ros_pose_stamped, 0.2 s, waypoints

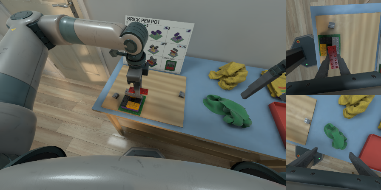R 369 -419 236, 0 0 -100, 0 -100 0, 128. L 443 48 129, 1 -1 -100, 99 -10 1, 31. Camera 124 3 570, 55 4 -84, 7 -100 0
right_pose: {position: {x: 0.3688, y: -0.4192, z: 0.2360}, orientation: {x: -1.000, y: 0.001, z: 0.001, w: 0.000}}
right_gripper: {position: 0.1280}
left_pose: {position: {x: 0.4428, y: 0.0483, z: 0.1293}, orientation: {x: 0.741, y: 0.671, z: 0.003, w: 0.008}}
left_gripper: {position: 0.0307}

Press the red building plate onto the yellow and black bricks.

right_pose: {position: {x: 0.3692, y: -0.4194, z: 0.2364}, orientation: {x: -1.000, y: 0.001, z: 0.001, w: -0.001}}
left_pose: {position: {x: 0.4061, y: 0.0848, z: 0.1146}, orientation: {x: 0.773, y: 0.635, z: 0.001, w: 0.001}}
left_gripper: {position: 0.0000}
